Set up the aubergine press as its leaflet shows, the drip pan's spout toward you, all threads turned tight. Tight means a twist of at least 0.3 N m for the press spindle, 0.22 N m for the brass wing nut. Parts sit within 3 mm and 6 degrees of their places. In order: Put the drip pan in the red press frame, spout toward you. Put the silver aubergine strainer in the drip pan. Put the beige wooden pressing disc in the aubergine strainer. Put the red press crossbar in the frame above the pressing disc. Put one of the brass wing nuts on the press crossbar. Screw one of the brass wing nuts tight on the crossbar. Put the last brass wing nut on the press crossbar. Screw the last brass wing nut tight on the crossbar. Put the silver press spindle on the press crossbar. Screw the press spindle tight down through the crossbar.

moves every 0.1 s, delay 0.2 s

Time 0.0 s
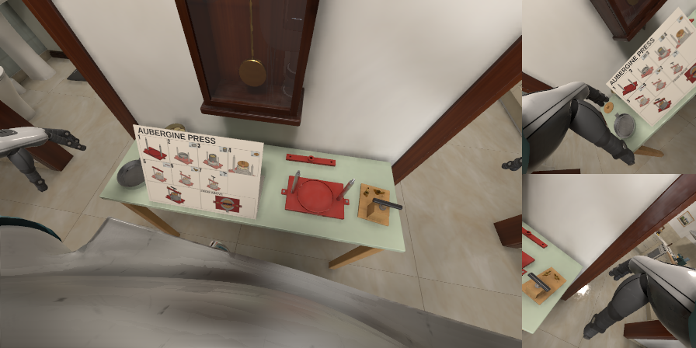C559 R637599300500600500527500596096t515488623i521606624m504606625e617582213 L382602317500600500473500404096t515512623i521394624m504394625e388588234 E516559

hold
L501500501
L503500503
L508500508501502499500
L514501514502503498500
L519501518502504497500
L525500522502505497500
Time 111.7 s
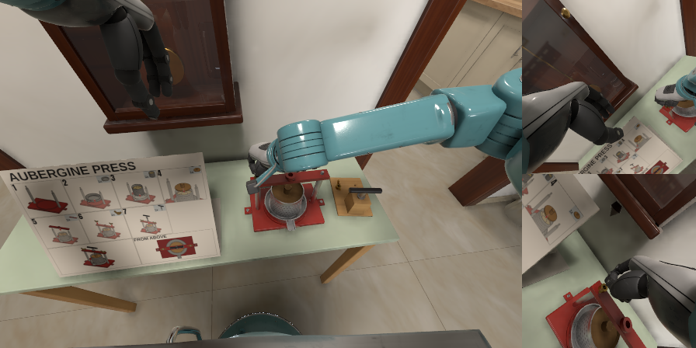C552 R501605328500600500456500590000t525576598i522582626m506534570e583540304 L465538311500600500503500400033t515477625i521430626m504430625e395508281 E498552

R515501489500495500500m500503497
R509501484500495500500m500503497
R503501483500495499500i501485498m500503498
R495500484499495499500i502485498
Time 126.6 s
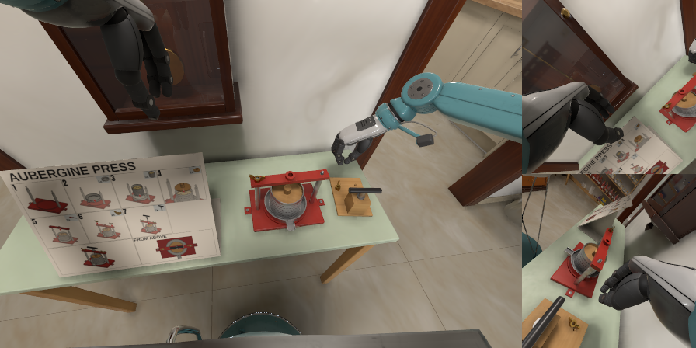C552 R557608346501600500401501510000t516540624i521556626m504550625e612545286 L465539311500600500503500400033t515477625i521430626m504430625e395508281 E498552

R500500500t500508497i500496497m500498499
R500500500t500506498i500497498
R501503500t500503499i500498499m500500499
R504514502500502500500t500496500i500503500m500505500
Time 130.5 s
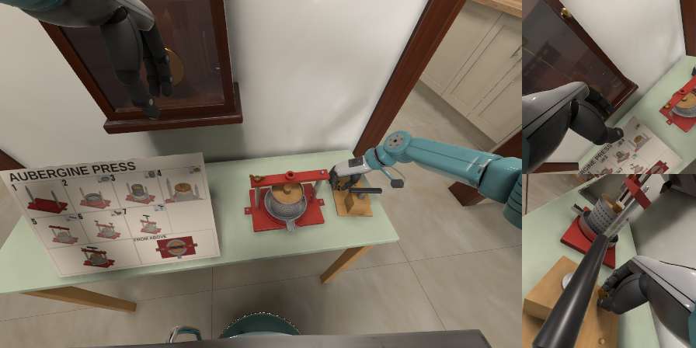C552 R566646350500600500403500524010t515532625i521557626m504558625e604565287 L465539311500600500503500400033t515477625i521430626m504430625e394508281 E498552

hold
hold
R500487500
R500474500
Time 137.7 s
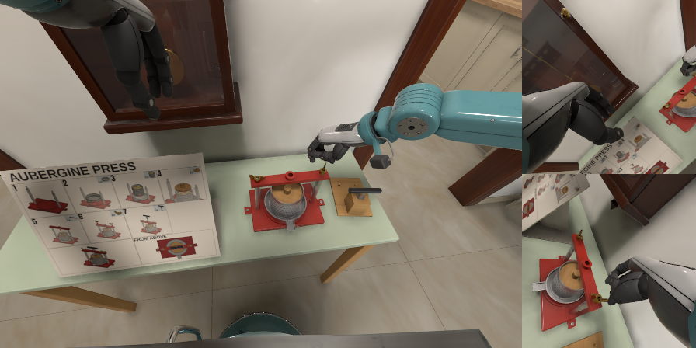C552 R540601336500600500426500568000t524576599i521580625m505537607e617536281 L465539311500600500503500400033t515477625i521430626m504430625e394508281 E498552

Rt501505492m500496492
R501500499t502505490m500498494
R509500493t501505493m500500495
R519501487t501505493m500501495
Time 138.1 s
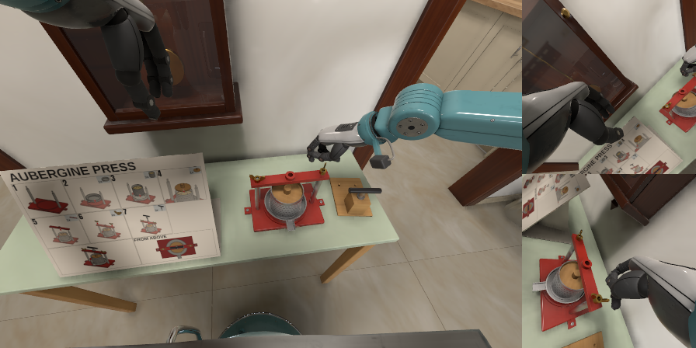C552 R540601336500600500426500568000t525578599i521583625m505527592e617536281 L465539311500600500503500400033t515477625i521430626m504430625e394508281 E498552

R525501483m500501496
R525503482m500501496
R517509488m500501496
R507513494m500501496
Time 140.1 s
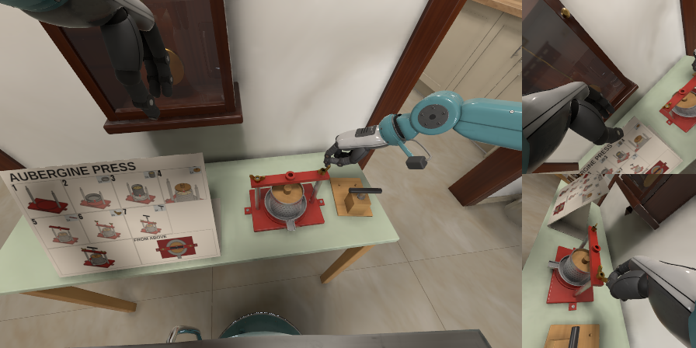C552 R553605336499600500412499548000t525576598i519581626m505538566e621539275 L465539311500600500503500400033t515477625i521430626m504430625e394508281 E498552

R490500487500494499500i499486499e499495502
R485501491499494500500e495495508
R482501498499494500500e492500512
R482501504500494500500e489502515
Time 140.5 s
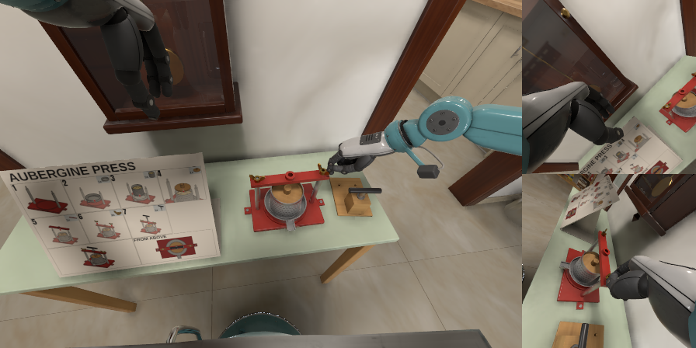C552 R552605330500600501409500541000t524576599i518580625m505540564e623539273 L465539311500600500503500400033t515477625i521430626m504430625e394508281 E498552

R485500511500495500500
R490500517500495500500
R497500520500495500500
R503500520500495500500
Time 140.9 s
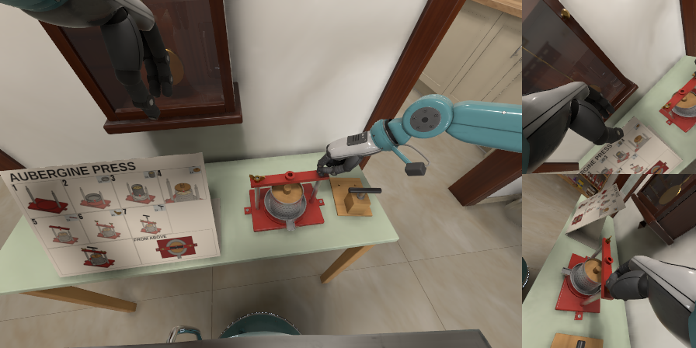C552 R545605332500600500406500533000t524575599i518579625m505540564e619539278 L465539311500600501503501400033t515477625i521430626m504430625e394508282 E498552

R510500518501495500500
R515500513501495500500
R519501505500495500500
R519500499500495500500
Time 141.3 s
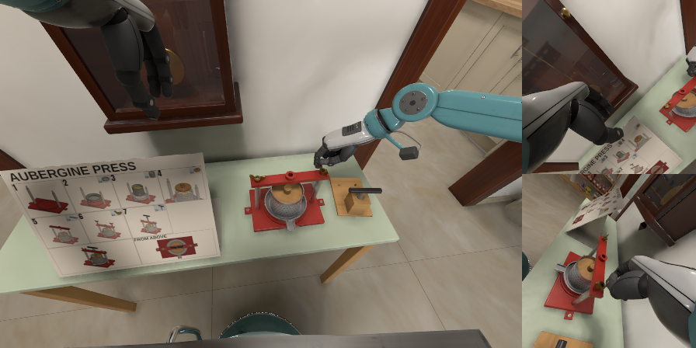C552 R546605339500600500403500525000t524575599i518579626m505540564e615541283 L465539311500600500503500400033t515477625i521430626m504430625e395508281 E498552

R515501492500495500500i499487498
R509501487500495500500
R503500484500495500500i500487498
R497500485500495500500t501507492i500487499
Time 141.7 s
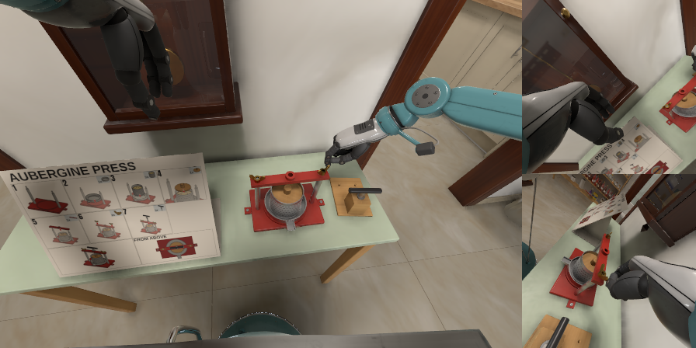C552 R553605339500600500402500518000t525575599i517579625m505540564e617542280 L465539311500600500503500400033t515477625i521430626m504430625e394508281 E498552

R490500487499494500500i500488499e500497500
R485501491499494500500t500506493e494497508
R483501498500494500500
R482501504500494500500i501495499
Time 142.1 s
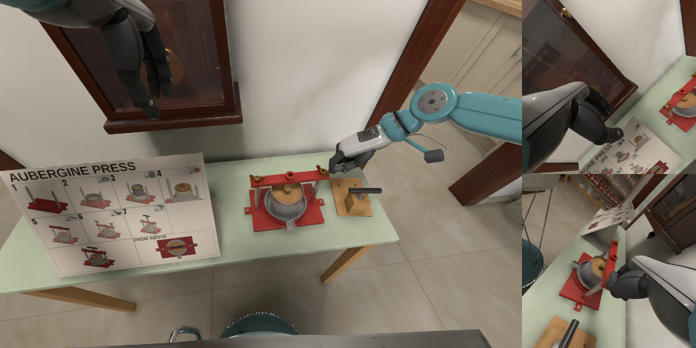C552 R552606333500600500401500511000t527577597i514572624m505540564e618542278 L465539311500600500503500400033t515477625i521430626m504430625e394508281 E498552

R484501512500495500500
R488501517500495500500t499505493
R495501522501495500500
R501501527502496500500
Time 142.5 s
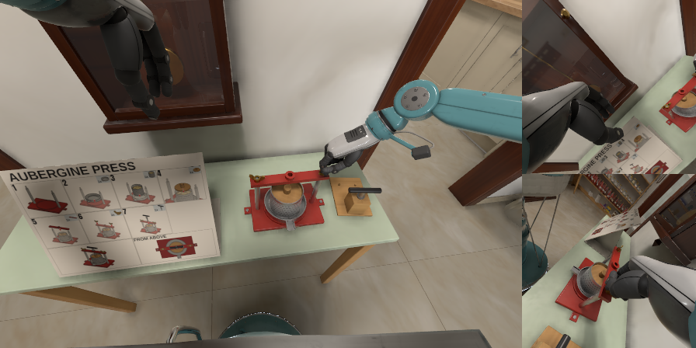C552 R546605334500600499400500502000t528577597i516564622m505540564e614542284 L465538311500600501503501400033t515477625i521430626m504430625e394508282 E498552

R509503519500495499500t498505494
R514502512500495499500t498505493
R516500505501495500500
R517500499501495500500
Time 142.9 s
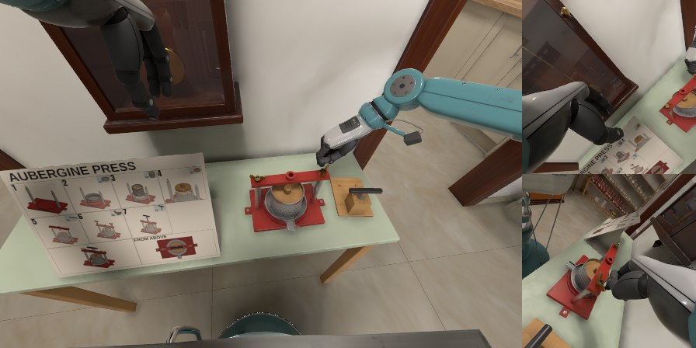C552 R545606341499600500400499495000t528578595i515568623m505540564e609544289 L465539311500600500503500400033t515477625i521430626m504430625e395508281 E498552

R514500493500495500500
R510500488500495499500
R503500485500495499500e507495494
R496500485500495500500t499505494
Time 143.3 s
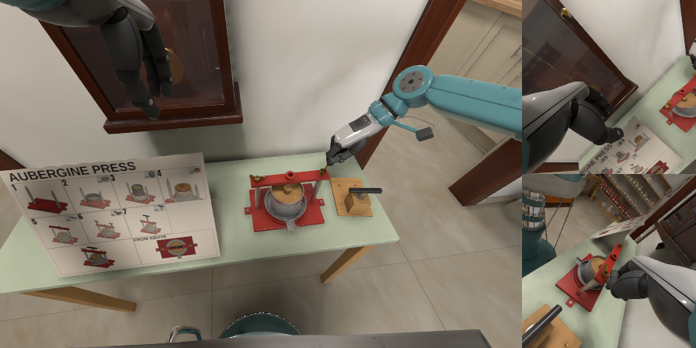C552 R552606342499600500401499486000t527579595i515569623m505540564e610545288 L465539311500600500503500400033t515477625i521430626m504430625e394508281 E498552

R490500488500495500500
R486501491500495500500
R483500498499494500500t499504494
R482500504499494500500
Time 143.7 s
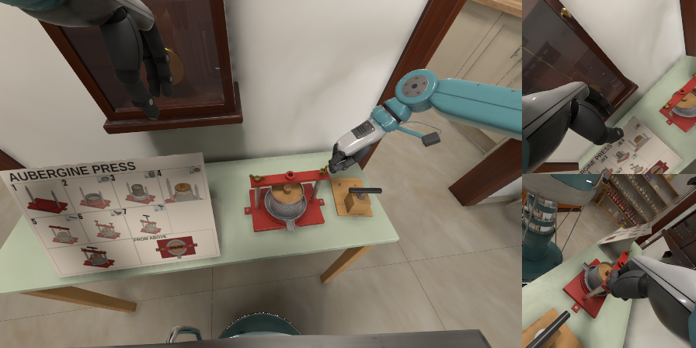C552 R552606336500600501402500479000t528579595i515569623m505540564e612543286 L465539311500600500503500400033t515477625i521430626m504430625e394508281 E498552

R484500511500495500500
R487500518501495501500
R491499525502496501500
R495499530503497501500
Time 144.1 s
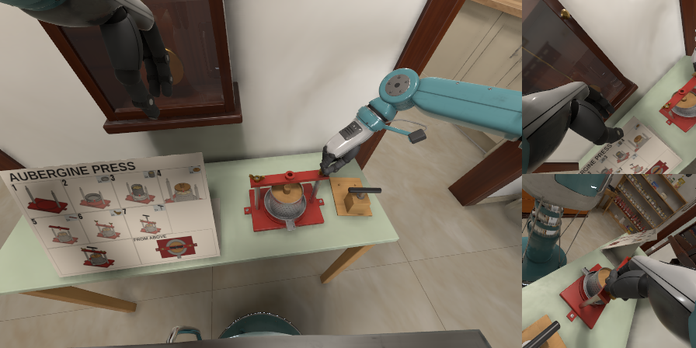C552 R545606336501600499405500470000t529578595i517561621m505540564e606544291 L465538311500600501503501400033t515477625i521430626m504430625e394508282 E498552

R500499533503498501500t496505494
R497503502499501500500 B500500500
hold
Rt498504495
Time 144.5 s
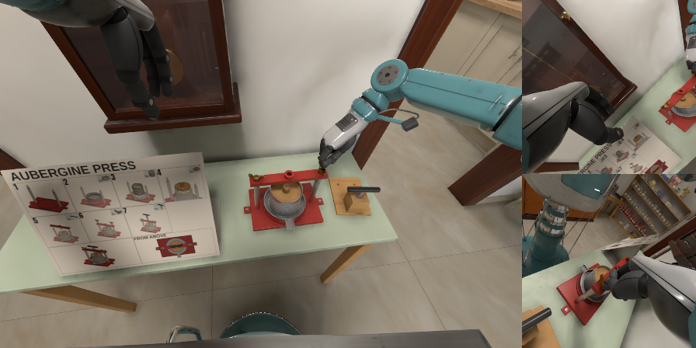C552 R545605342499600500407499463000t530578594i517564622m505540564e599546297 L465538311500600501503501400033t515477625i521430626m504430625e394508283 E498552

hold
hold
R503499488498498498500t491471524i506502503m500498529
R503494488499498498500t488447531i506503503m499525561
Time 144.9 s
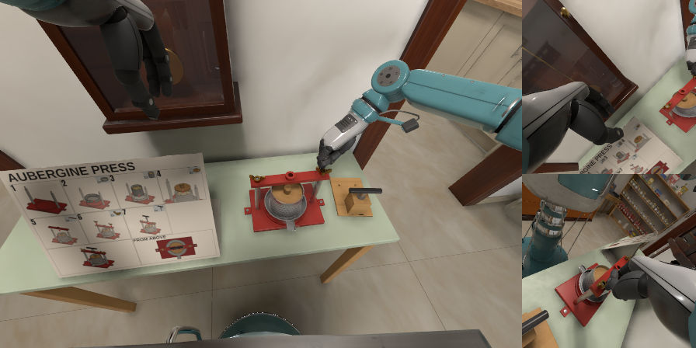C552 R545605340500600498406499465000t528579594i515566623m505540564e602546293 L465539311500600500503500400033t515477625i521430626m504430625e395508281 E498552

R502489488499497499500i506501502m499530555
R501485488t494473509m499523525
R501486487498497500500t498490501i506497500m500511506
Ri501498500m500504502
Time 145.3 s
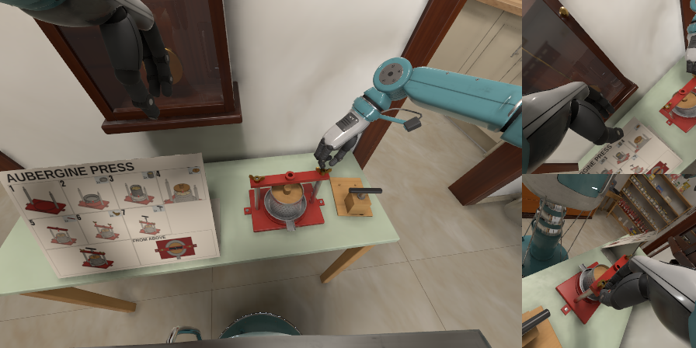C553 R545604340501600499406501466000t520546620i515569625m505547612e603544292 L465539311500600500503500400033t515477625i521430626m504430625e395508280 E498552

Rt499497501i500499500
Rt499499501
hold
hold
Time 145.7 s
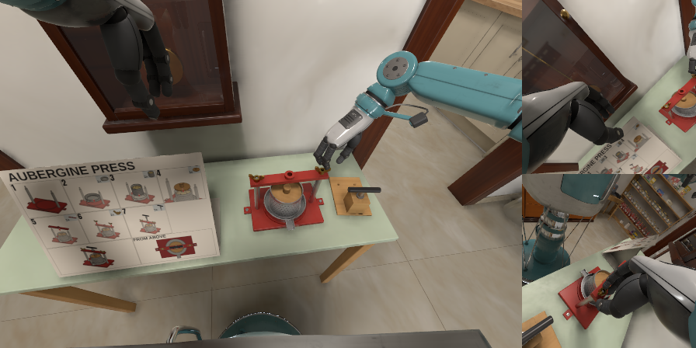C552 R545601338502600498407501464023t516528624i521567626m504566625e604543292 L465539311500600500503500400033t515477625i521430626m504430625e394508281 E498552

hold
hold
hold
hold
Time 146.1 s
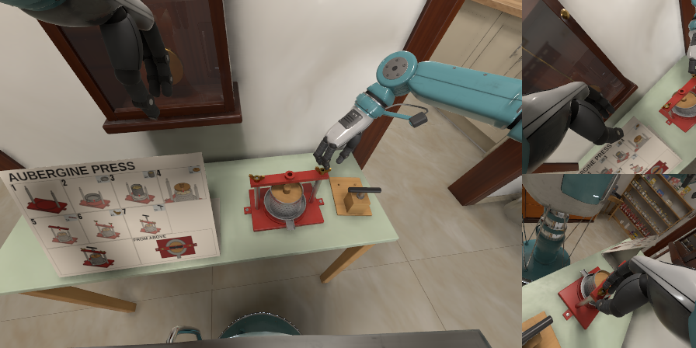C552 R545601338501600498407501463024t516527625i521567626m504566625e604543293 L465539311500600500503500400033t515477625i521430626m504430625e394508281 E498552

hold
Rt500508500i500508500m500492500
Rt502521495m500487494
Rt504527489i500508500m501487494
Rt504526488i500505500m501487493
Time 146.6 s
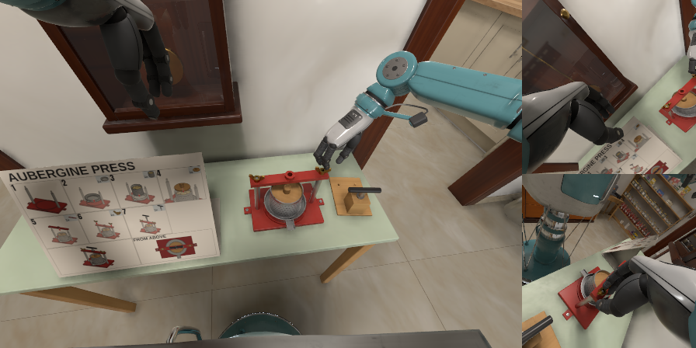C552 R545601338501600498407501463023t515528625i521567626m504566625e604543293 L465539311500600500503500400033t515477625i521430626m504430625e394508281 E498552

Rt505524484m501488492
Rt505521482m500488492
Rt504518483m500489491
Rt503514486m500490490
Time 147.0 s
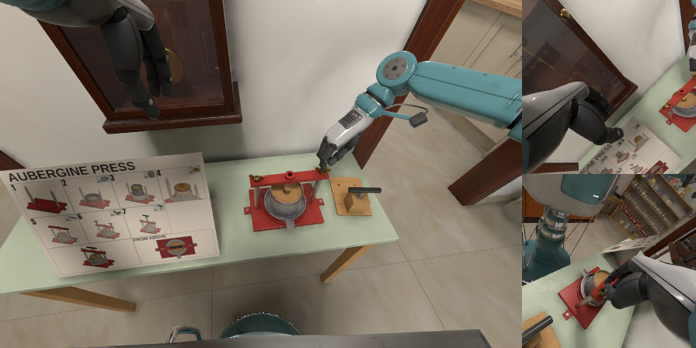C552 R545601338501600498407501463000t520561612i521577626m505546617e604543293 L465539311500600500503500400033t515477625i521430626m504430625e394508281 E498552

Rt502510491m500491490
Rt502508493m500492489
Rt502506495m500493490
Rt502506492m500496492
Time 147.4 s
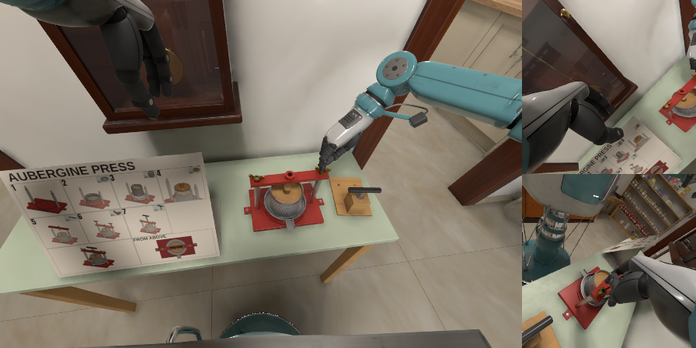C552 R545601338501600498407501463000t524577599i521581626m505533604e604543293 L465539311500600500503500400033t515477625i521430626m504430625e394508281 E498552

R501500502t501506489m500498494
R507501511501500501500t501505492m500500495e496498503
R513504520502500501500m500500496
R511510518t501505493m500500496
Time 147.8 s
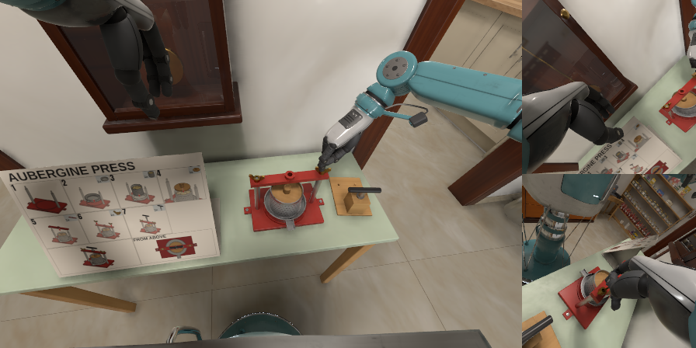C552 R546601338501600498407501463000t525577599i521583626m505526593e604543293 L465539311500600500503500400033t515477625i521430626m504430625e394508281 E498552

R507514511501500500500m500501496
R507510502501499500500m500501496
R509504495m500501496
R508501490500499500500m500501496
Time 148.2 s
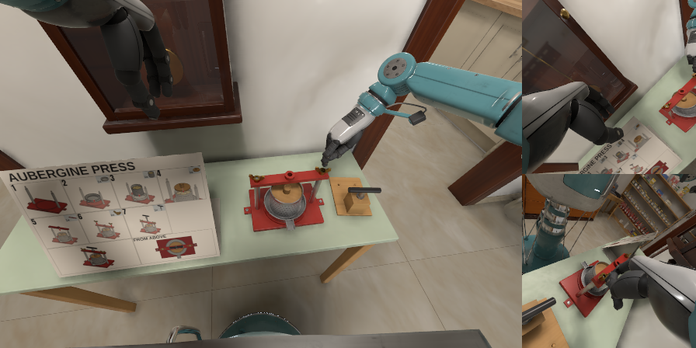C552 R550604345500600500407500463000t525577598i521583626m505526587e600545295 L465539311500600500503500400033t515477625i521430626m504430625e394508281 E498552

R504500487m500501496
R500500486i500492500m500501496
R497500486500499500500i501491499m500502496
R493501488500498500500m500502496
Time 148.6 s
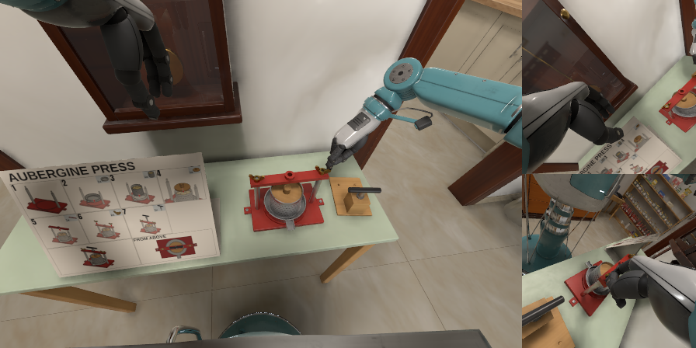C552 R553605342500600500407500462000t525577598i521583626m505528582e604545292 L465539311500600500503500400033t515477625i521430626m504430625e394508281 E498552

R490501491m500502496
R487500494m500502496
R486500498500499500500i500493499m500502496e495497504
R486500502500498500500m500502496
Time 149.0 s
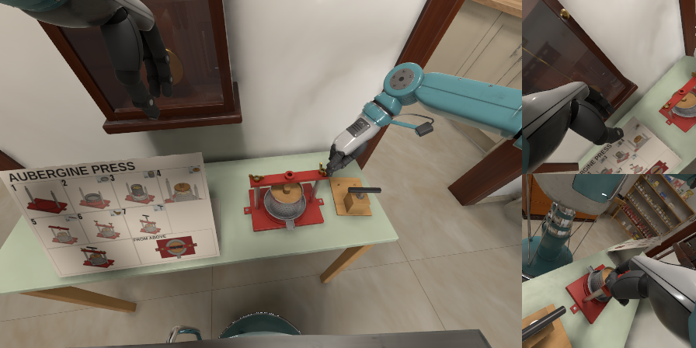C552 R550606337500600500408500461000t525576598i522580625m505530576e606546290 L465539311500600500503500400033t515477625i521430626m504430625e394508281 E498552

R487500506i500493499m500502496
R490500509i500493500m500503497
R493500512500499500500i500492499m500503497
R496500513m500503497
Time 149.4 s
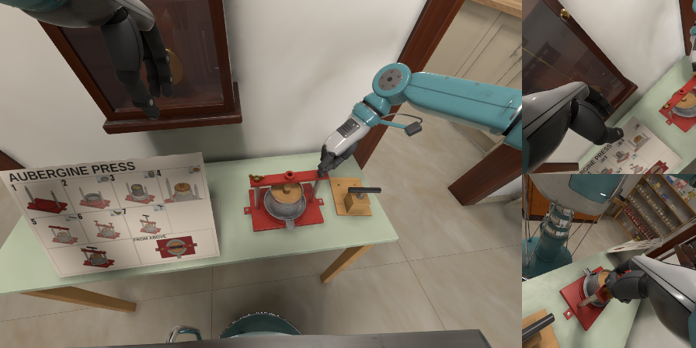C552 R545606337500600500409500459000t526577598i522579624m505533571e603545293 L465539311500600500503500400033t515477625i521430626m504430625e394508281 E498552

R499500514t500506492m500503497
R504500514500500500500m500503497
R508500512500499500500m500503497
R511500509
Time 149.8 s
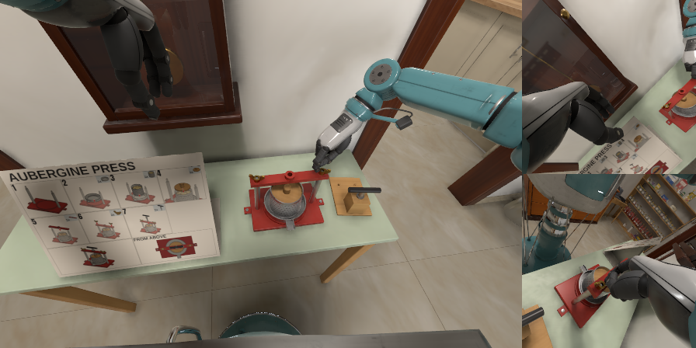C552 R543606342500600500409500458000t526577597i523580624m505537567e598546296 L465539311500600500503500400033t515477625i521430626m504430625e395508281 E498552

R513500506
R514500502500499500500
R514501499
R513501495
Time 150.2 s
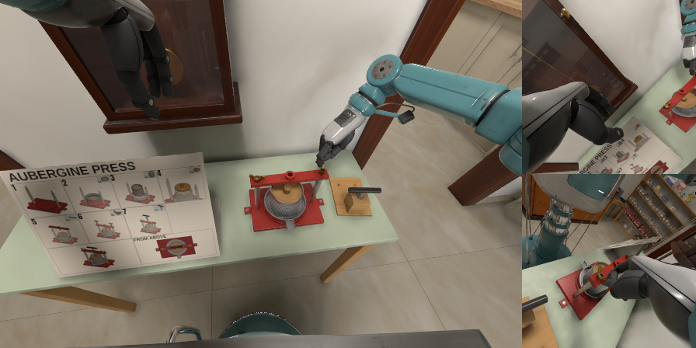C552 R546606346500600500410500457000t526577597i523580624m505540564e596546297 L465539311500600500503500400033t515477625i521430626m504430625e395508281 E498552

R510500491500499500500
R507500488500498500500e512495493
R503501487
R501500491
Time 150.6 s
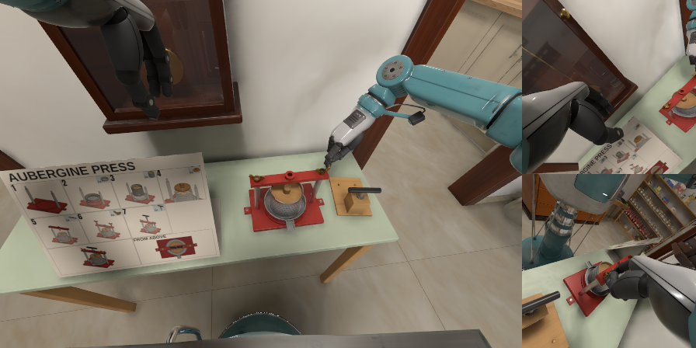C552 R551606345500600500410500456000t526577597i522580624m505540564e600547295 L465539311500600500503500400033t515477625i521430626m504430625e394508281 E498552

hold
Ri500492499
hold
R499501499
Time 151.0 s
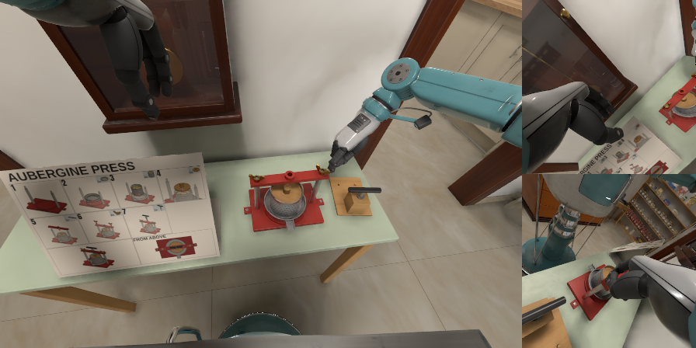C552 R552605341500600500411500455000t525577597i522579624m505540564e603545293 L465538311500600500503500400033t515477625i521430626m504430625e394508281 E498552

R497501495
R494501490500499499500
R491501489
R489500492500499500500
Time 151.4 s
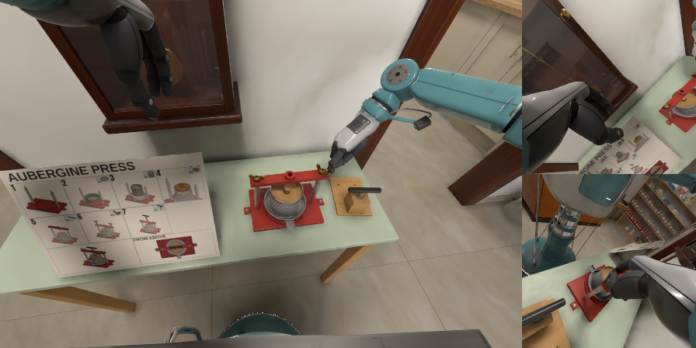C552 R552606339500600500411500455000t525577597i522578623m505540564e603545293 L465538311500600500503500400033t515477625i521430626m504430625e394508281 E498552

R487500496500499500500
R486500500501499500500
R486500503501499500500
R488500506500499500500
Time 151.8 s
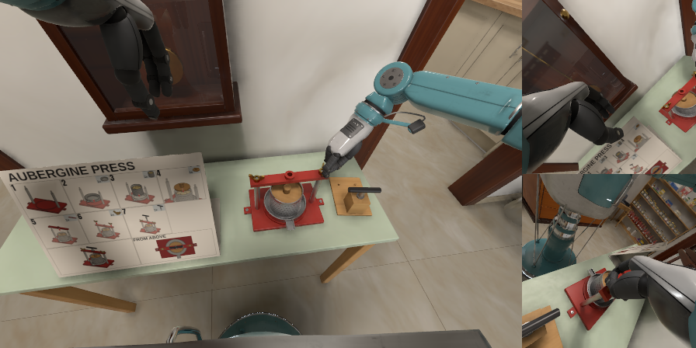C552 R547606337500600500412500453000t526577597i523578623m505540564e603545293 L465538311500600500503500400033t515477625i521430626m504430625e394508281 E498552

R491500510
R493500513500499500500
R497500514
R501500514500499500500
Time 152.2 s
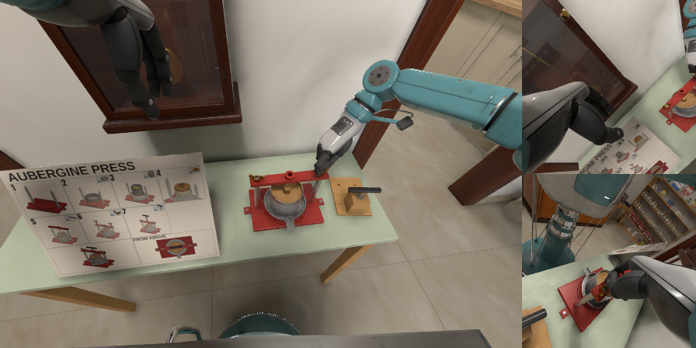C552 R543606339500600500412500452000t526577597i523579623m505540564e599546296 L465538311500600500503500400033t515477625i521430626m504430625e394508281 E498552

R506500513
R509500511t501506493
R512500508501499500500
R513501505
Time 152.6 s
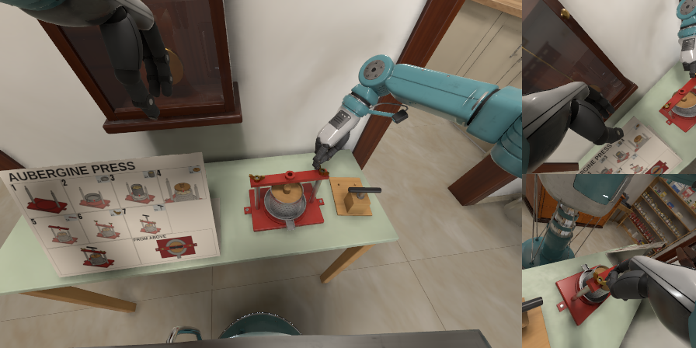C552 R543606345500600500413500451000t526577596i523580623m505540564e594547299 L465538311500600500503500400033t515477625i521430626m504430625e395508281 E498552

R514501501500499500500
R514501497e507496496
R512500493500499500500
R509500489
